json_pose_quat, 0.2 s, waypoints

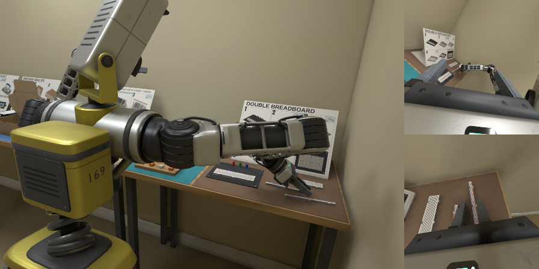R 435 -518 38, 8 -80 -59, -100 -10 0, 22. L 366 106 431, 31 -95 -7, -85 -31 42, 110. Base. Camera -423 -450 473, 89 34 -30, 37 -93 4
{"right": {"position": [0.435, -0.518, 0.038], "rotation": [0.305, 0.660, -0.599, 0.335], "gripper": 0.022}, "left": {"position": [0.366, 0.106, 0.431], "rotation": [0.510, 0.670, -0.293, 0.453], "gripper": 0.110}, "base": [0.000, 0.000, 0.000]}

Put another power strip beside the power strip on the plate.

{"right": {"position": [0.435, -0.518, 0.028]}}
